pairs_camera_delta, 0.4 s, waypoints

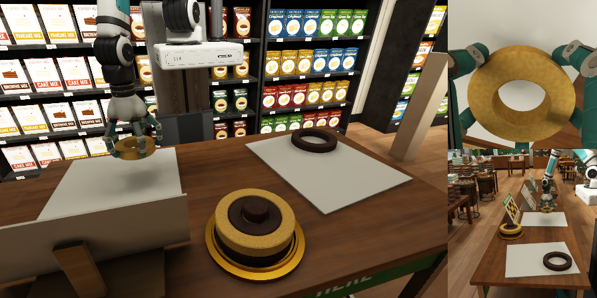R -263 -14 650, 0 87 49, 96 14 -26, 111, tips 0 -66 147, 59 -20 147, 37 49 147, -37 50 147, -58 -20 147. Base. Camera 431, -1 -87 -48

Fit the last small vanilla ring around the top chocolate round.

position x=+141 y=+11 z=-52 rotation rx=-0.1 ry=+0.2 rz=-0.4 grip=-15 thumb thumb_x=+0 thumb_y=+1 thumb_z=+0 index index_x=-5 index_y=+2 index_z=+0 middle middle_x=-4 middle_y=-4 middle_z=+0 ring ring_x=+4 ring_y=-4 ring_z=+0 little little_x=+6 little_y=+3 little_z=+0 | base forward=+0 left=+0 turn_left=+0.0
